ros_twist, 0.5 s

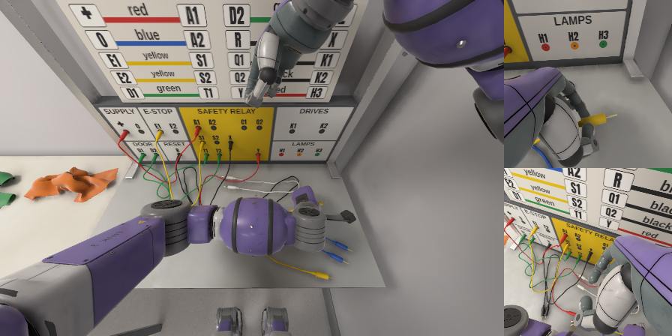R 386 7 1210, -35 42 -84, 94 10 -34, 11, tips 17 29 107, 17 65 107, 7 43 74, -10 40 66. L 377 -204 856, 11 -50 -86, -98 -21 0, 1, tips 18 -35 106, 18 -57 108, 7 -45 63, -10 -43 55. Base. Head 0 52. Camera 136 0 1364, 62 0 -79, 0 -100 0

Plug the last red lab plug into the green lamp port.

right_twist: {linear: {x: 0.000, y: 0.000, z: 0.000}, angular: {x: 0.00, y: 0.00, z: 0.00}}
right_gripper: {position: 0.011}
right_thumb: {thumb_x: 0.000, thumb_y: 0.000, thumb_z: 0.000}
right_index: {index_x: 0.000, index_y: 0.000, index_z: 0.000}
right_middle: {middle_x: 0.000, middle_y: 0.000, middle_z: 0.000}
right_ring: {ring_x: 0.000, ring_y: 0.000, ring_z: 0.000}
left_twist: {linear: {x: -0.115, y: 0.018, z: 0.003}, angular: {x: 0.08, y: -0.01, z: -0.83}}
left_gripper: {position: 0.000}
left_thumb: {thumb_x: 0.003, thumb_y: -0.018, thumb_z: -0.011}
left_index: {index_x: 0.004, index_y: 0.012, index_z: -0.010}
left_middle: {middle_x: 0.000, middle_y: 0.000, middle_z: 0.000}
left_ring: {ring_x: 0.000, ring_y: 0.000, ring_z: 0.000}
cmd_vel: {linear: {x: 0.000, y: 0.000}, angular: {z: 0.000}}
head: {pan: 0.00, tilt: 0.00}
